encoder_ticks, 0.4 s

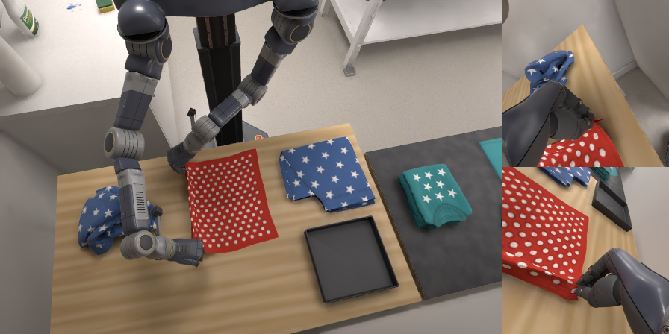R joints 29 61 -55 36 83 -79 -83, 609 -223 856, 0 0 -100, 21 98 0, 0, tips 17 41 125, 21 52 126, 6 47 125, -13 47 122, -28 49 110. L joints -80 27 33 85 8 -78 -38, 287 -222 855, 0 0 -100, -9 100 0, 0, tips 14 -43 124, 22 -52 126, 4 -50 126, -12 -47 122, -28 -50 110. Torso joints 608. Base. Camera 781 -87 1852, -39 10 -92, 22 97 1
2379,2748,1427,2463,2989,1149,1102,0,17,41,125,21,52,126,6,47,125,-13,47,122,-28,49,110,1136,2351,2422,3021,2141,1156,1611,0,14,-43,124,22,-52,126,4,-50,126,-12,-47,122,-28,-50,110,608,0,0,2048

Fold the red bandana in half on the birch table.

2371,2755,1430,2545,2975,1135,1194,0,21,82,100,19,27,114,5,38,119,-13,47,122,-28,49,110,1150,2333,2422,3126,2156,1060,1614,0,21,-83,100,19,-28,114,5,-35,118,-12,-47,122,-28,-49,110,608,0,0,2048
